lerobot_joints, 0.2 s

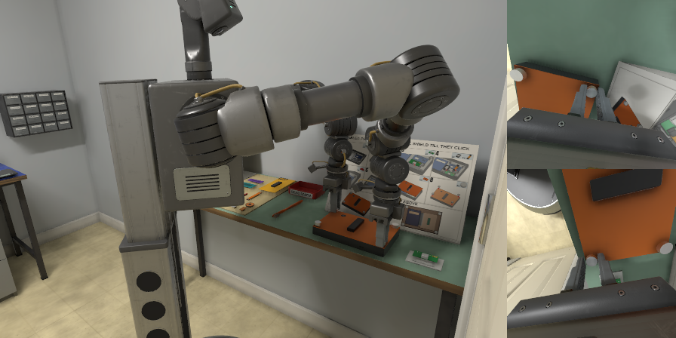R joints 103 7 -129 97 -52 9 -136, 512 -99 846, 0 0 -100, 71 70 0, 24. L joints 93 18 -109 108 -72 -3 133, 467 128 846, 0 0 -100, 71 70 0, 18. Torso joints 714. Base. Camera 83 -805 1299, 11 95 -30, 99 -13 -4
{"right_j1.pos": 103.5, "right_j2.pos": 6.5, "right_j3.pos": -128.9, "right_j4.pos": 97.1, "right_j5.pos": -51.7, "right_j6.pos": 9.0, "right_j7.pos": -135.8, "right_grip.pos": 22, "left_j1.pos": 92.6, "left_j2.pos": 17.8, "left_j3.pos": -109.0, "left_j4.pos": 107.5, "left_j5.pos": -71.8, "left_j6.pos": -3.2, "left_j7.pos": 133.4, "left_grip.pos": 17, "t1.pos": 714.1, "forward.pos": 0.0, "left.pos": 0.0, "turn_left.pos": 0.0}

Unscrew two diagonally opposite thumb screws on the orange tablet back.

{"right_j1.pos": 103.6, "right_j2.pos": 6.4, "right_j3.pos": -129.1, "right_j4.pos": 97.3, "right_j5.pos": -51.4, "right_j6.pos": 8.8, "right_j7.pos": -137.6, "right_grip.pos": 28, "left_j1.pos": 92.4, "left_j2.pos": 17.8, "left_j3.pos": -108.8, "left_j4.pos": 107.4, "left_j5.pos": -72.1, "left_j6.pos": -3.3, "left_j7.pos": 135.4, "left_grip.pos": 30, "t1.pos": 713.9, "forward.pos": 0.0, "left.pos": 0.0, "turn_left.pos": 0.0}
